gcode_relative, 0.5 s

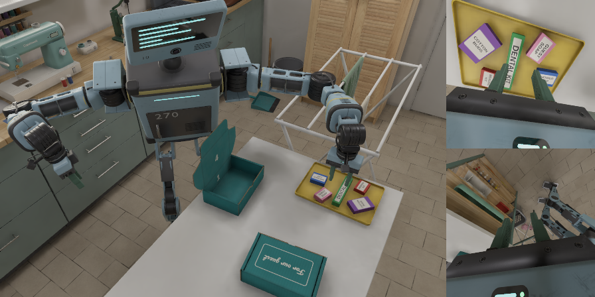R 397 -367 150, -1 24 -97, -94 -33 -8, 38. L 498 540 81, 0 -1 -100, -65 -76 0, 46. Base. Camera 1296 24 998, -75 9 -66, 16 99 -4

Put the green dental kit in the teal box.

T2 G91 G1 X3.2 Y16.3 Z-19.2 A-0.3 B0.2 C-2.2 S45.7
